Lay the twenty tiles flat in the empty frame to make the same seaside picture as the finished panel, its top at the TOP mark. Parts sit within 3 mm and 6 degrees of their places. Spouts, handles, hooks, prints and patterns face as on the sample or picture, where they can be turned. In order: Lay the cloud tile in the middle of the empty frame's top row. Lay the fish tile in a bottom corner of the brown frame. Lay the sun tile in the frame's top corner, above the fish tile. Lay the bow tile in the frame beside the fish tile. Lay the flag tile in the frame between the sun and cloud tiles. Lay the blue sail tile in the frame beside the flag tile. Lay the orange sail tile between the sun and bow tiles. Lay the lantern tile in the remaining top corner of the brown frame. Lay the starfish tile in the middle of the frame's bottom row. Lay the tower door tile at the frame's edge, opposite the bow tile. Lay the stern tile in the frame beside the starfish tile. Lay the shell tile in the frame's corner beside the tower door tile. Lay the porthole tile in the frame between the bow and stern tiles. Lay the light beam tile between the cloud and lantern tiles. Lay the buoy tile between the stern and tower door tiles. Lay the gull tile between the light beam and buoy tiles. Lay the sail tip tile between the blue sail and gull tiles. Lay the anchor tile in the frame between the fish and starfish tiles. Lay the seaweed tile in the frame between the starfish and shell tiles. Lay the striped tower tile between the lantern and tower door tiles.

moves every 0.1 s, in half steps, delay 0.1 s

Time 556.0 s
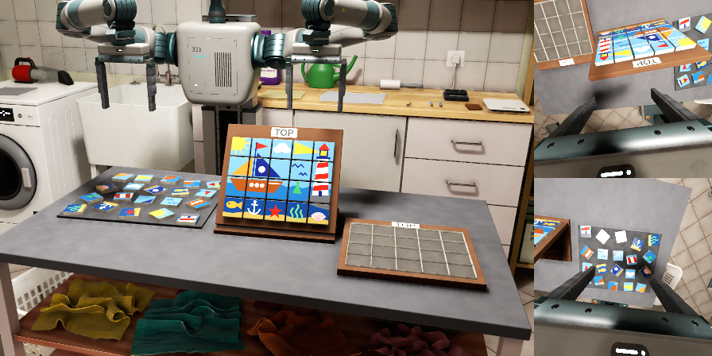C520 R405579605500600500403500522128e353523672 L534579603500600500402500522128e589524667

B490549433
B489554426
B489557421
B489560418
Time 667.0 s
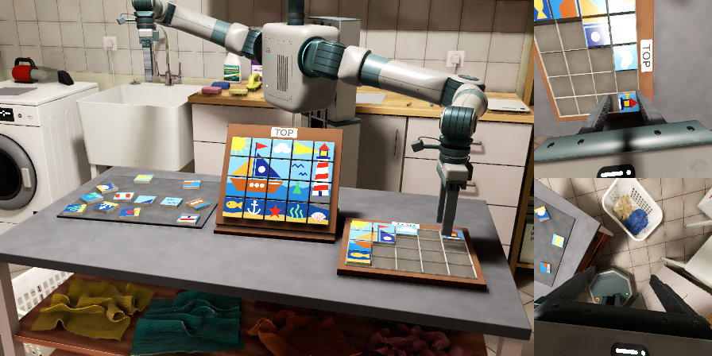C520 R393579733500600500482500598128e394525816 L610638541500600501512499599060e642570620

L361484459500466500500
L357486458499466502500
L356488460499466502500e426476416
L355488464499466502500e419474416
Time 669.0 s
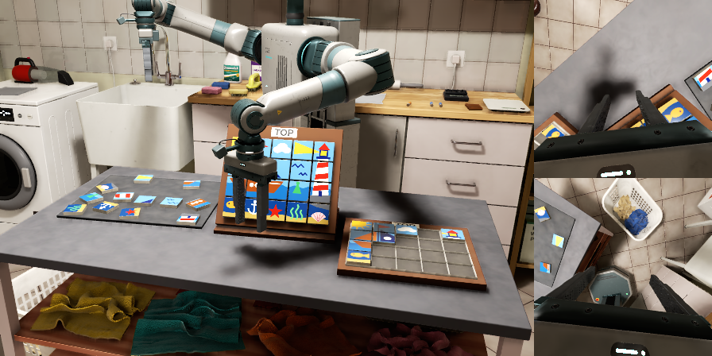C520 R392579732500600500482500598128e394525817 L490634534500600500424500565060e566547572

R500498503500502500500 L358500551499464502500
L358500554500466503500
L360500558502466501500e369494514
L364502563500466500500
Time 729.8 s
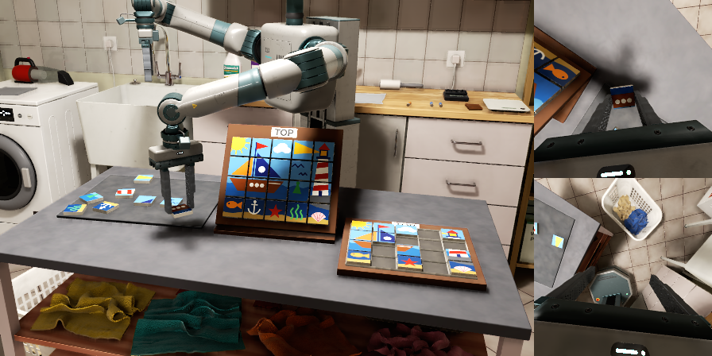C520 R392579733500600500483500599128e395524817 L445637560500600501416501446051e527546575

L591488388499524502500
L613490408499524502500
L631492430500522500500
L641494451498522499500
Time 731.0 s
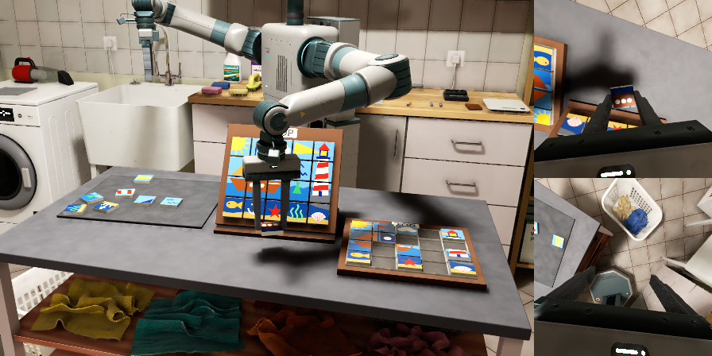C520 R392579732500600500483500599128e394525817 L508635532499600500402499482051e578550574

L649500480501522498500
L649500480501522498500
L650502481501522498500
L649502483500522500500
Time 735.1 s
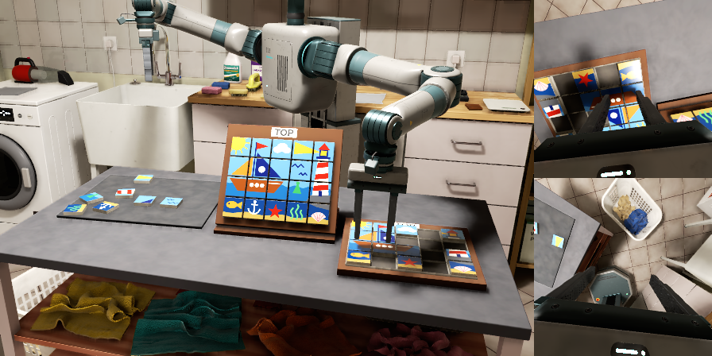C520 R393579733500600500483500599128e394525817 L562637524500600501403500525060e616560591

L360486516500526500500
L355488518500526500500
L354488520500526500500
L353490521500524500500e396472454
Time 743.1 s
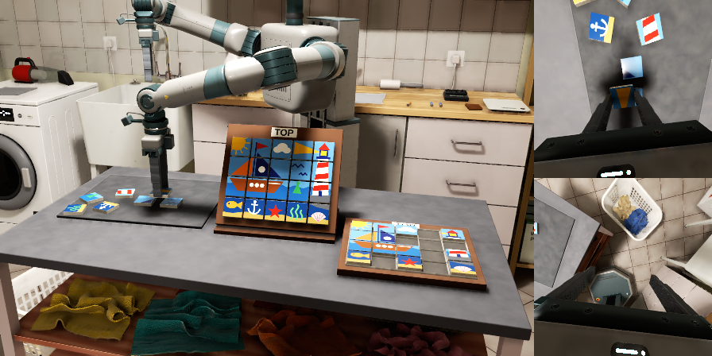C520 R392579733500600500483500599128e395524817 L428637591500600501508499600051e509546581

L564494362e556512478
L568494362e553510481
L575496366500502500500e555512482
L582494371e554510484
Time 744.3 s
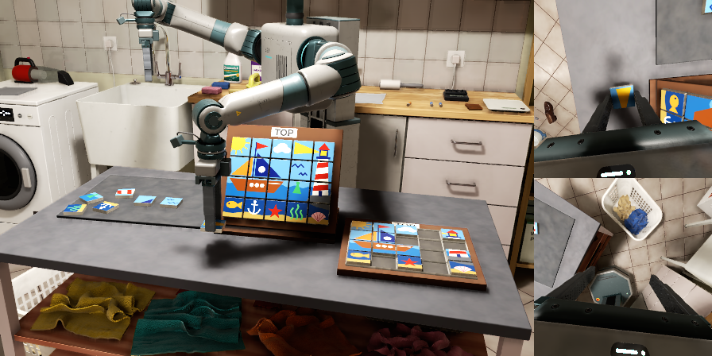C520 R392579733500600500483500599128e395524817 L473635535500600500512500599051e549550571

L648496467
L650498471
L649498475501502498500
L651498479
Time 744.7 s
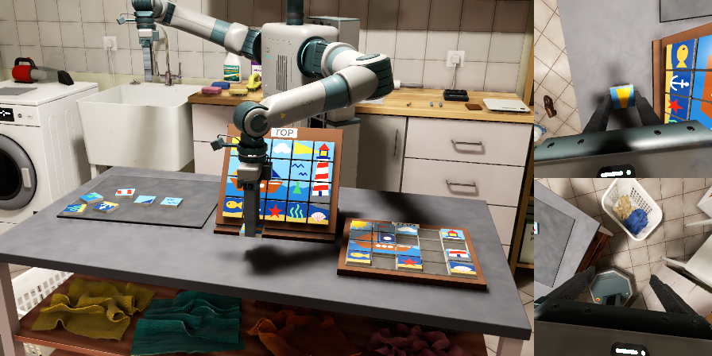C520 R393579733500600500483500599128e395524817 L497635529499600500513500599051e569550572

L652498482
L652496485498502499500
L651498492
L652498498498504499500
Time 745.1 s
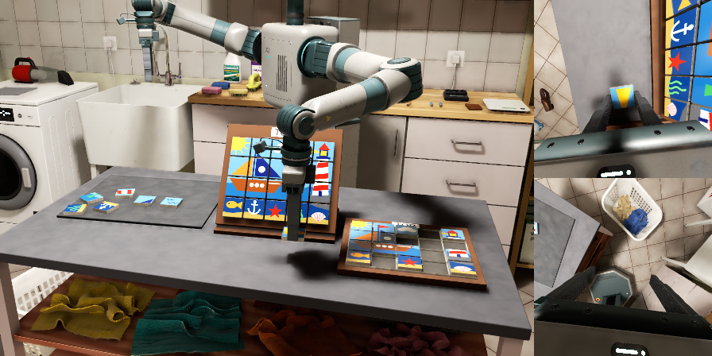C520 R392579732500600500483500599128e395524817 L522635525500600501515500599051e588553577

L653498506
L651498515e602526558
L651500525500502500500e603532563
L648502533e602538571
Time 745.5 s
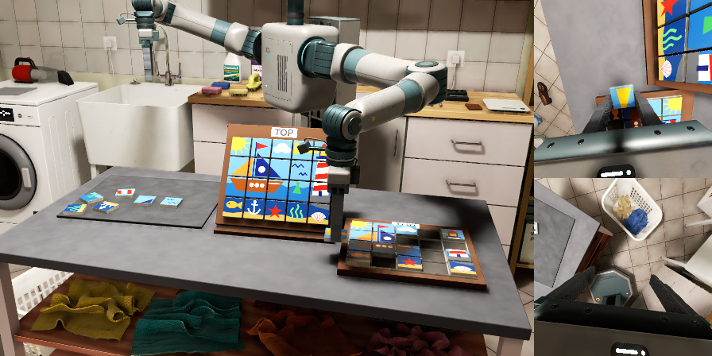C520 R392579732500600500483500599128e395524817 L547635525500600500516500599051e606556585

L646502541500502500500
L644504550
L642502556501502498500
L641502560e586528591
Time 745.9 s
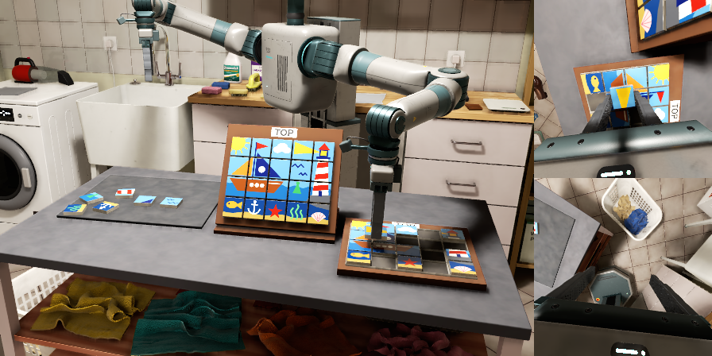C520 R393579732500600500483500599128e395524817 L570636531499600500517500599051e624562598

L634504560501504498500
L625506558
L612510552
L598512544e545512566
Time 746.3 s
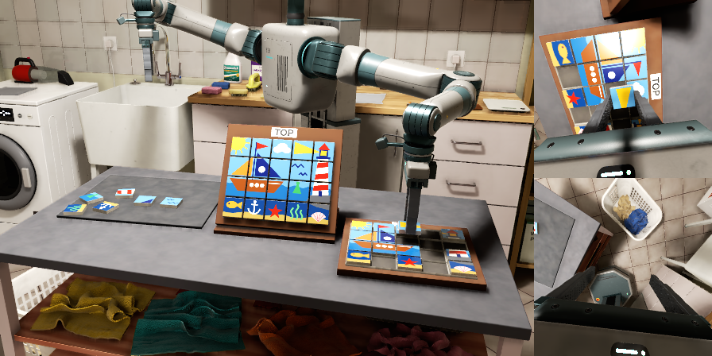C520 R393579733500600500483500599128e395524817 L593637540500600500519500598051e637566613

L565510531
hold
hold
hold
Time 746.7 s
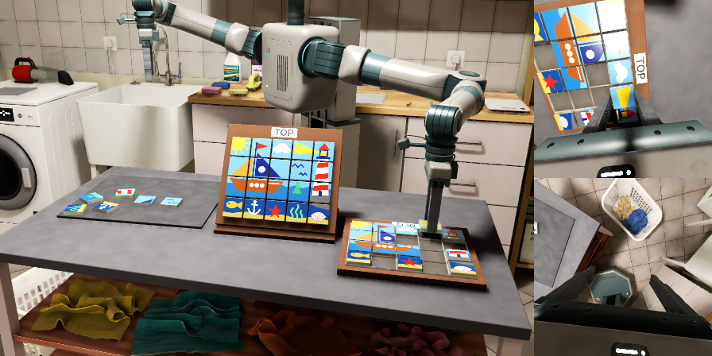C520 R393579733500600500483500599128e394524816 L605639546500600500519500598051e643568622

hold
hold
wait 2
L499496504
hold
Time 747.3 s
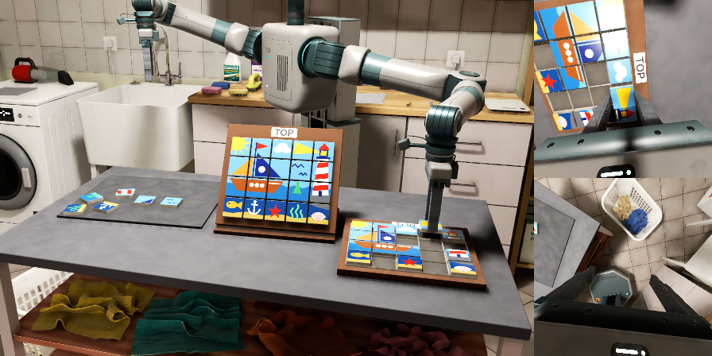C520 R393579732500600500483500598128e394524816 L605639546500600500519500598051e643568622

hold
hold
L500504503499502502500
L500512503
L500518503
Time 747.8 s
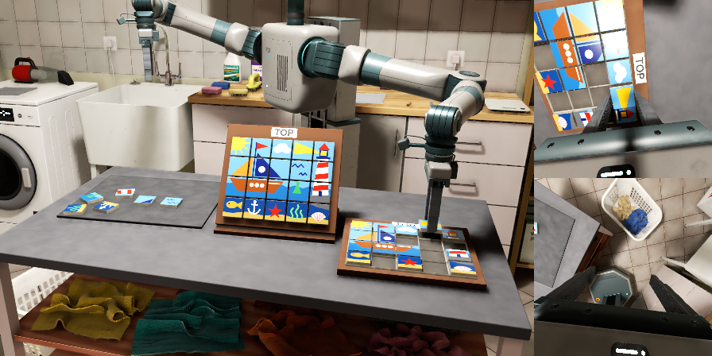C520 R392579732500600500483500599128e394524816 L605640546500600500520500598051e643568622

L500518503
L500516503
L500512503
L500508503
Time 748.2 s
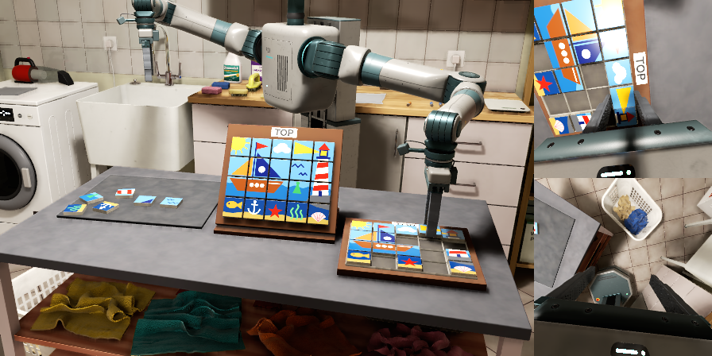C520 R392579732500600500483500599128e394524816 L605643546500600500520500598051e643569622

L500504503500500500510
L500502503500500500509
hold
hold
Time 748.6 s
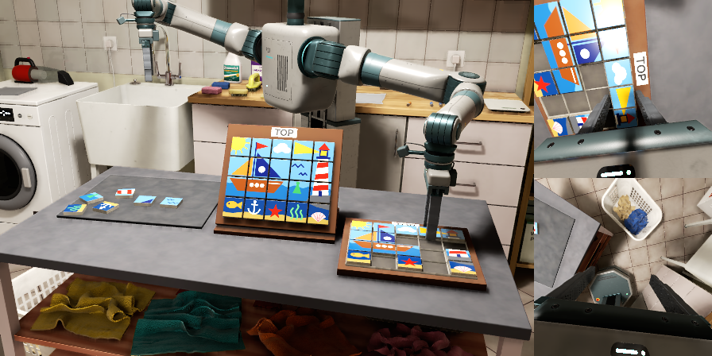C520 R392579732500600500483500599128e394524816 L605644546500600500520500598060e643569622

hold
L502496501
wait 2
L500484503
L496470502
L477460494500502500500
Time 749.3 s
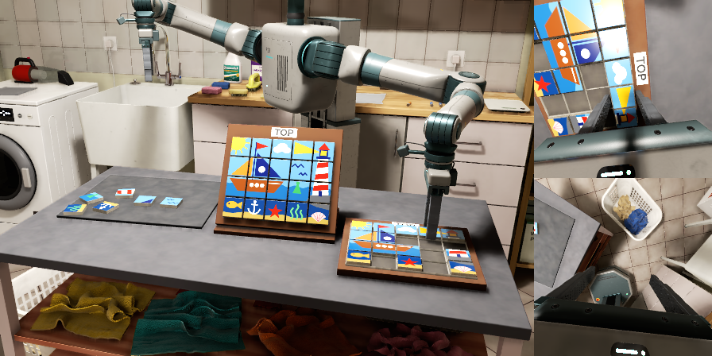C520 R392579732500600500483500599128e394524816 L605643546500600500520500598060e643569622

L452460483500504500500e479490465
L422466469500506500500e460494441
L398474458500508500500
L382478450500510500500
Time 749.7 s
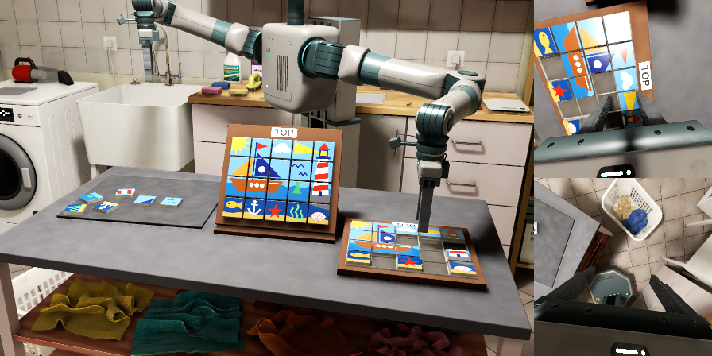C520 R393579733500600500483500599128e395524816 L597638543500600500522500598060e641567618

L373482448500510500500
L367484449500510500500e415476407
L365486452500510500500e410476411
L362486455499510502500e406476416
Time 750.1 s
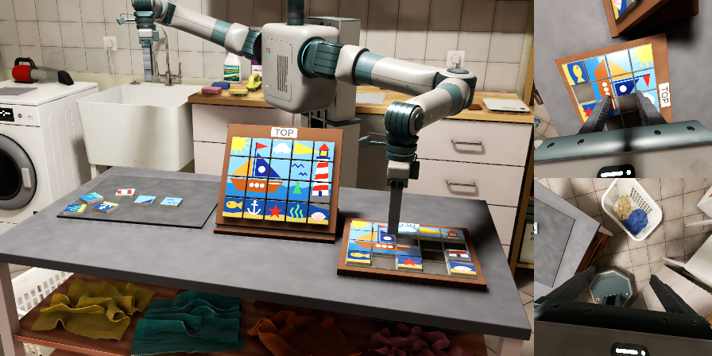C520 R392579732500600500483500598128e395524816 L576635534500600501528499596060e629563603

L362488462497510500500e404472422
L359488472499510502500
L356490483497510500500
L355490493500510500500
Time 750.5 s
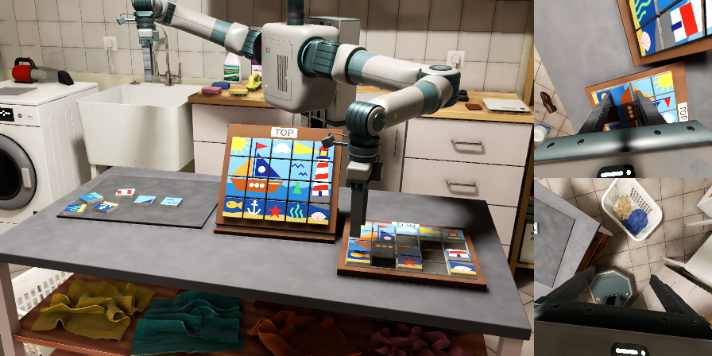C520 R392579732500600500483500599128e395524817 L553634528500600500533500594060e614559590

L355492503500510500500
L355492510500510500500
L355492516499510502500
L355494518499510502500
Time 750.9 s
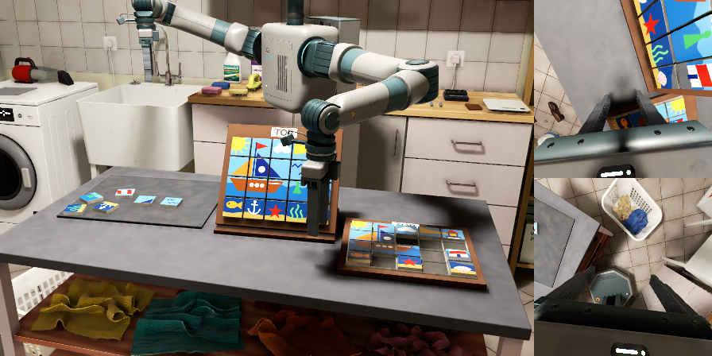C520 R392579732500600500483500599128e395524817 L529633527501600501538499592060e598554581

L356494521499510502500
L356496524499510502500e381482467
L355496526499508502500e377482472
L356494527499510502500e375480478
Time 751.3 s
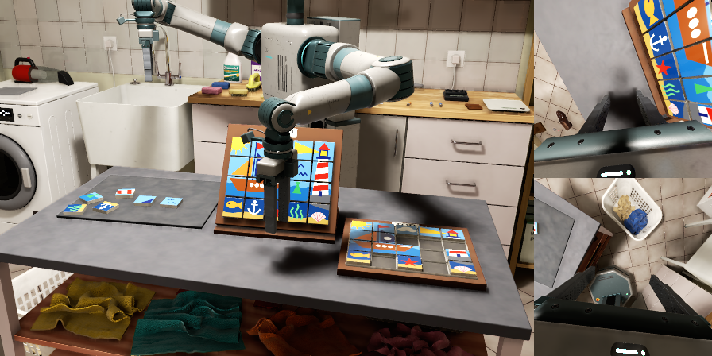C520 R392579732500600500483500599128e395524817 L506633530500600500543500590060e580552575

L357494530500510500500
L359496534500510500500
L359498539499510502500
L362498546499508502500
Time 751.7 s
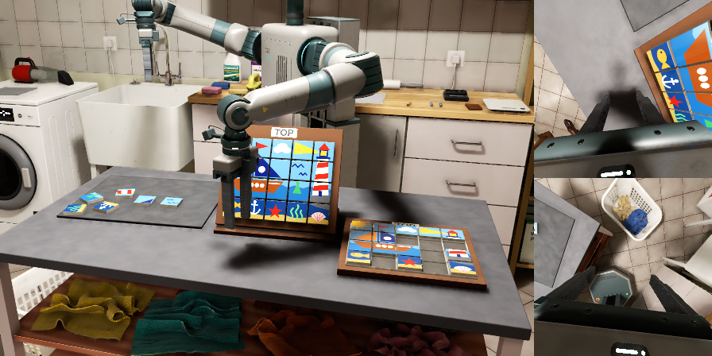C520 R392579733500600500483500599128e395524817 L482632535501600501548499588060e560549571

L364498553499510502500e375498506
L368498564500510500500e380498513
L372498572499510502500e385494516
L379500583499510502500e393498520
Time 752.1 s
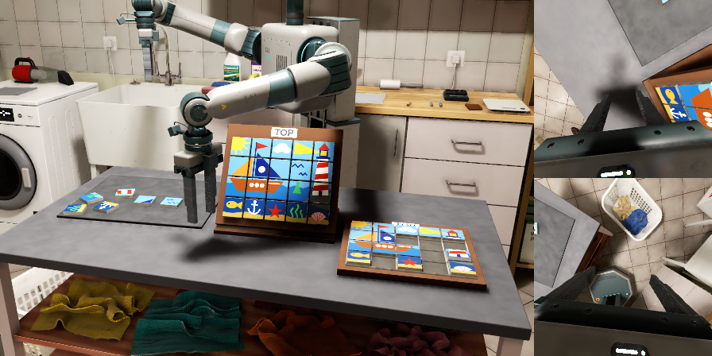C520 R392579733500600500483500599128e395524817 L460632543500600500553499585060e541548572

L387500589499510502500e396500522
L390500597502510501500e401504526
L395500601502510501500e402500530
L398500606502510501500
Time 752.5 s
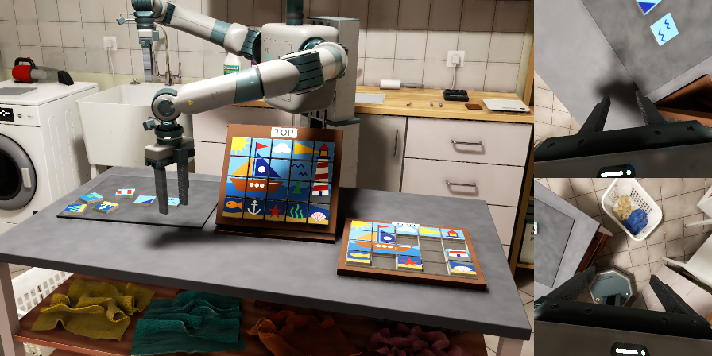C520 R392579733500600500483500599128e395524817 L441633558500600500558500582060e524548575

L402502608499510502500
L404502612499510502500
L406504612500510500500e402504547
L406506612500510500500
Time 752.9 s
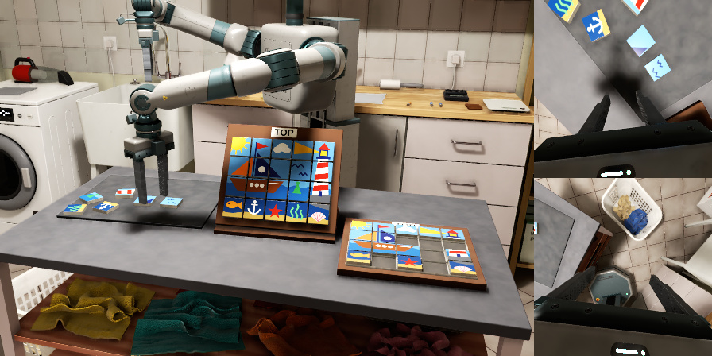C520 R392579733500600500483500599128e395524817 L424633575500600500562500578060e510548581

L408508613500510500500
L408508613502510501500
L411510613502508501500e404514567
L419512602502508501500
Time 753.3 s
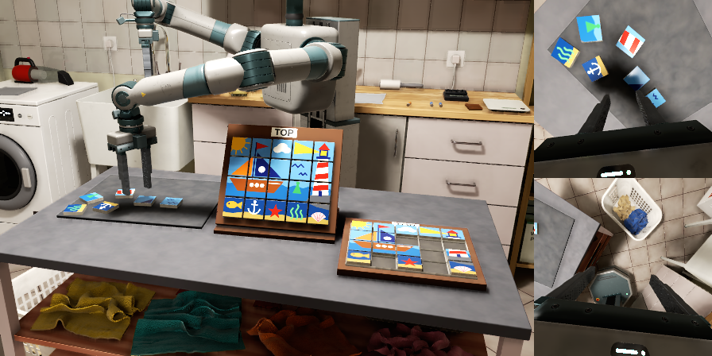C520 R392579733500600500483500599128e395524817 L409635593501600500566499575060e494549589

L431514588499510502500
L449518564499508502500
L465518544499506502500
L481512524
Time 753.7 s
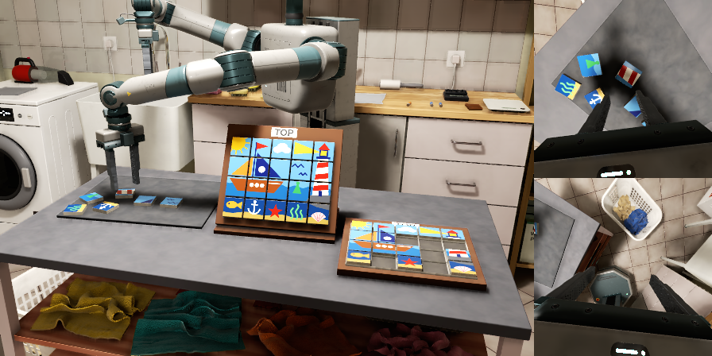C520 R392579733500600500483500599128e395524817 L397638607500600500570500571060e481551599

hold
L500500503502502501500
hold
hold
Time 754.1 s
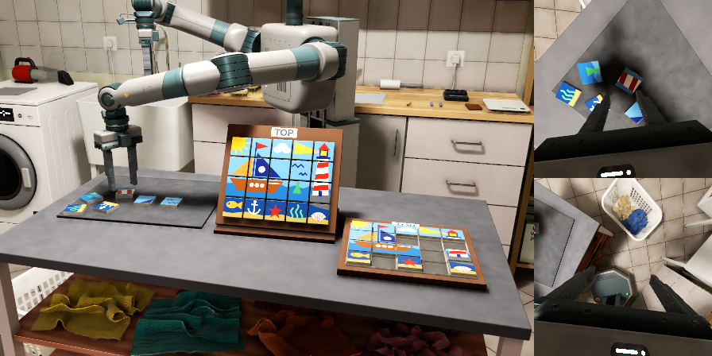C520 R392579733500600500483500598128e395524817 L395639609500600500571500571060e479552601

L503498500500500500500
B503498500
B512493500
B525487500
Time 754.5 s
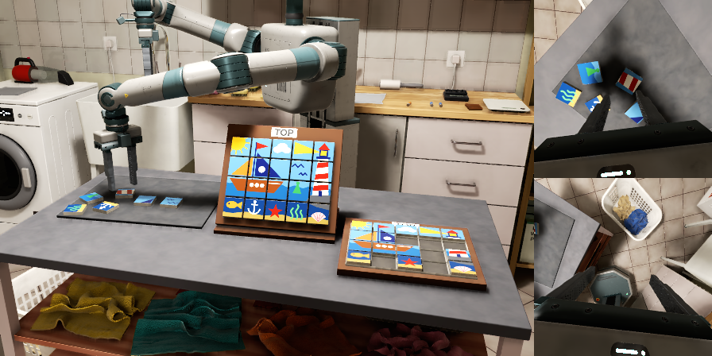C520 R392579733500600500483500599128e394524817 L395639609500600500571500571060e478553601

B536482500
B541479500
B539480500
B532484500
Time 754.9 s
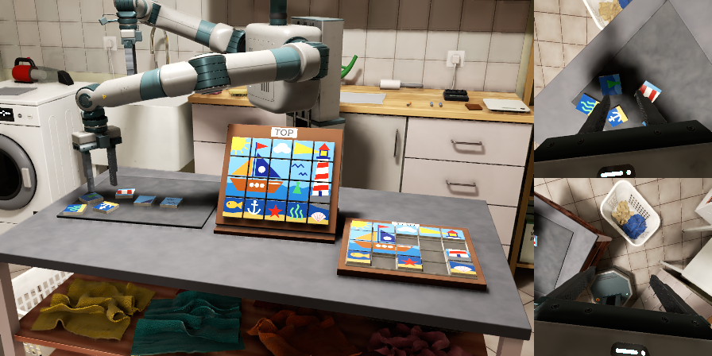C520 R374579731501600500483500599128e380524816 L378640608500600500571499571060e464553601

B520490500
hold
hold
hold
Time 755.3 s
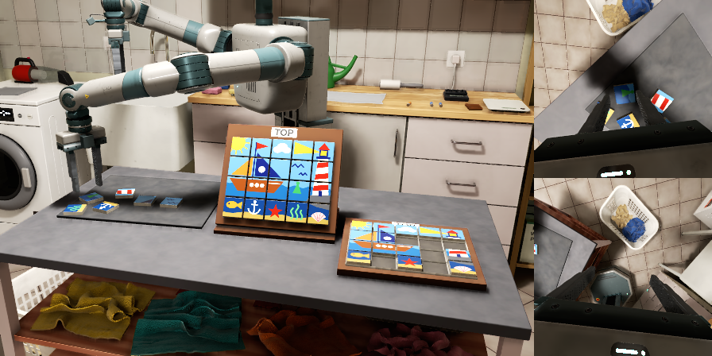C520 R367579731501600500483500599128e370524815 L370639608500600500571500571060e454552599

hold
hold
hold
hold
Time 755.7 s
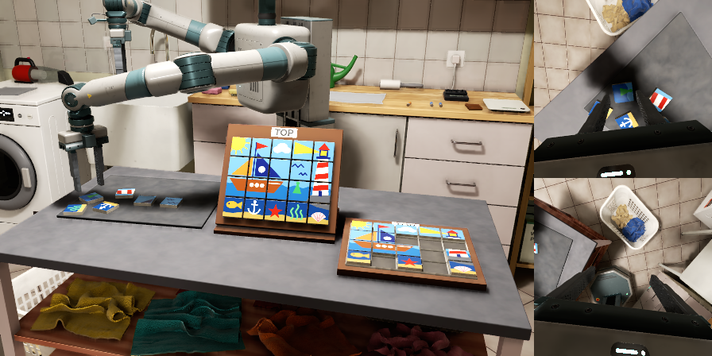C520 R367579731501600500483500599128e370524815 L371639608500600500571500571060e454553600

hold
hold
hold
hold
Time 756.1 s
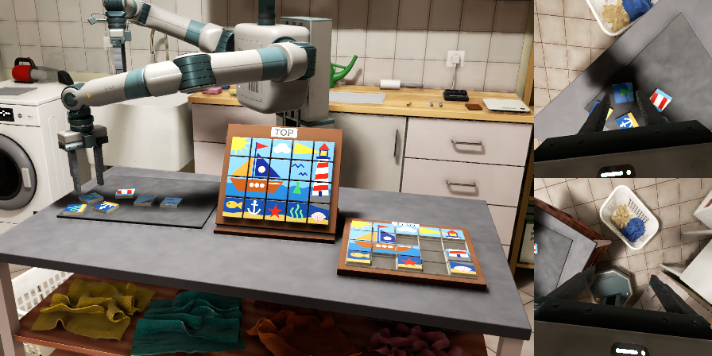C520 R368579731500600500483500599128e370524815 L371639608500600500571500571060e454553600

hold
hold
L504512501
L504526501
L506538499
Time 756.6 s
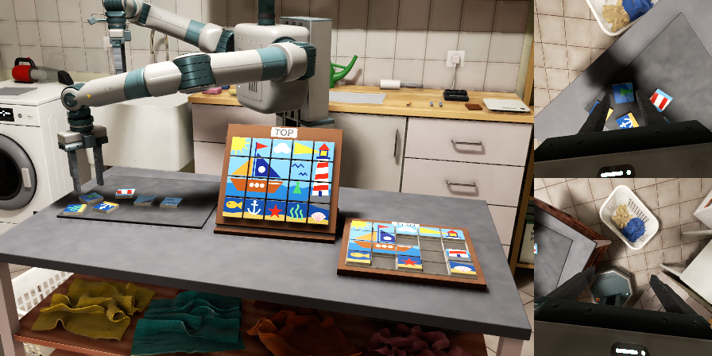C520 R367579731500600500483500599128e370524815 L371639608500600500571500571060e454553600

L504538501
L503530500
L503522500
L503512500
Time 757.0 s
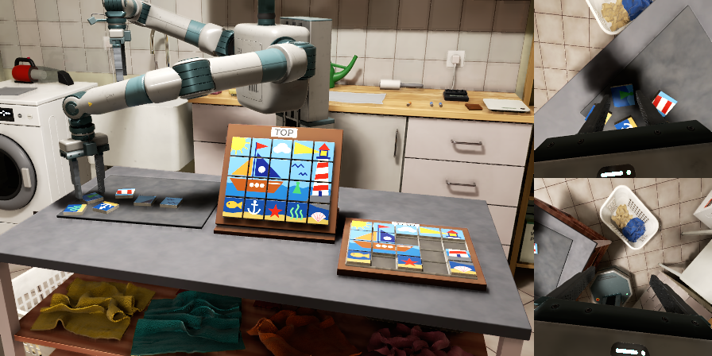C520 R367579731500600500483500599128e370524815 L371645608500600500571500571060e454557600

hold
hold
L503498500500500500484
hold
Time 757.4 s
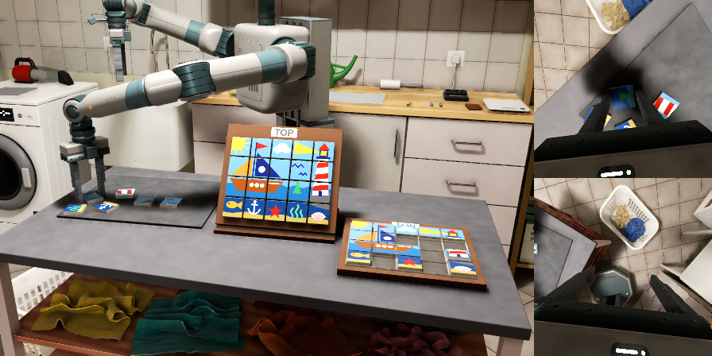C520 R367579731500600500483500599128e370524815 L371647608500600500571500571060e453558600

hold
hold
hold
L503498500500500500504
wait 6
L506498499
hold
hold
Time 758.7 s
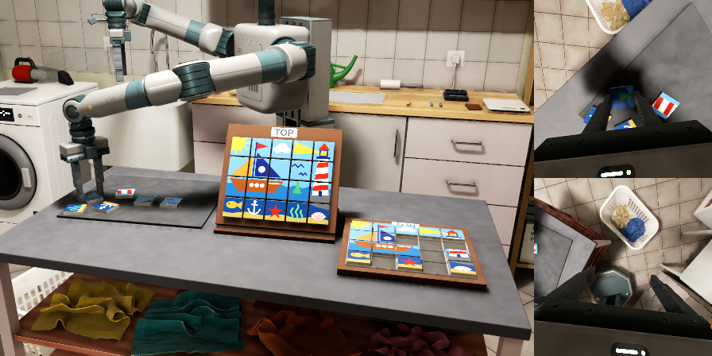C520 R367579731500600500483500599128e370524815 L371647608500600500571499571051e453558600

L504498498
hold
hold
L503484500
L505468497
